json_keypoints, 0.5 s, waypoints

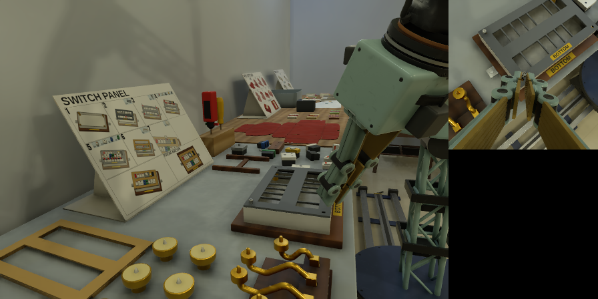R 303 669 103, 35 -37 -86, -70 -71 1, 8. Base. Camera 291 1154 304, 37 -89 -26, -93 -38 -5
{"arm": {"points": [260.2, 713.4, 206.1, 312.4, 679.2, 102.7, 293.0, 659.6, 103.0]}, "base": [0.0, 0.0, 0.000]}

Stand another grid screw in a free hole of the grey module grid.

{"arm": {"points": [259.6, 711.6, 192.9, 312.0, 679.0, 89.1, 293.3, 659.8, 89.1]}, "base": [-0.1, 0.0, 0.000]}
